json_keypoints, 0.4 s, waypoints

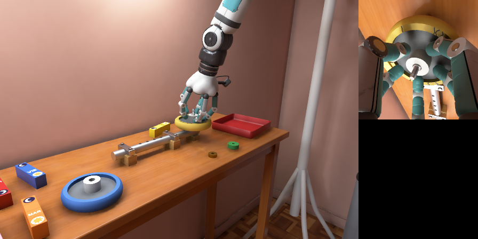R 698 0 87, 31 -1 -95, -29 95 -10, 45, tips 0 -31 147, 29 -10 147, 18 25 147, -18 25 147, -30 -9 147. Camera 226 644 311, 61 -74 -29, -77 -64 1
{"arm": {"points": [660.8, 1.0, 201.5, 707.3, -30.9, 90.6, 688.1, 31.4, 84.1], "thumb": [0.0, -30.6, 146.8], "index": [29.3, -9.6, 146.9], "middle": [18.3, 24.9, 146.8], "ring": [-18.2, 24.8, 146.8], "little": [-29.5, -9.4, 146.7]}}

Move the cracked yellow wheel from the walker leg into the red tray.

{"arm": {"points": [660.9, 1.0, 201.5, 705.0, -23.1, 89.8, 690.5, 23.8, 84.8], "thumb": [0.0, -21.1, 146.9], "index": [20.7, -6.6, 147.0], "middle": [13.6, 17.6, 146.9], "ring": [-12.7, 18.6, 146.9], "little": [-22.0, -7.0, 146.8]}}
